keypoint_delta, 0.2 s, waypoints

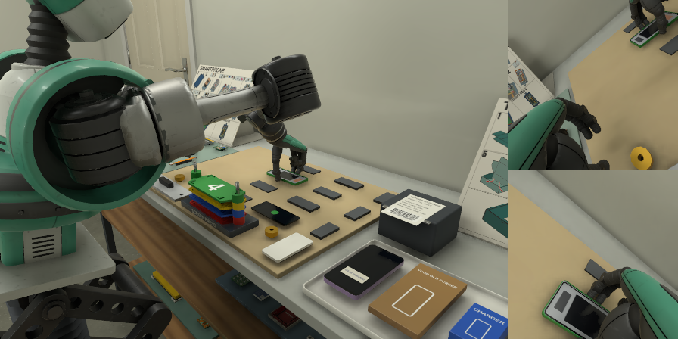R 82 409 1000, 0 100 0, 76 0 65, 54, tips 15 11 124, 24 80 125, 6 80 125, -10 40 66, -21 39 60. L -235 362 1056, 1 100 0, -78 1 -63, 36, tips 15 -21 124, 24 -72 125, 7 -72 125, -10 -40 66, -21 -39 60. Base. Camera 437, -1 37 93, 100 3 0

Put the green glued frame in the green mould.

R500500500512500510488500490t500501500i499500500m500499500r500500500l500500500 L500500500497500497504500503t500500500i500500500m500500500r500500500l501501499 B500500500
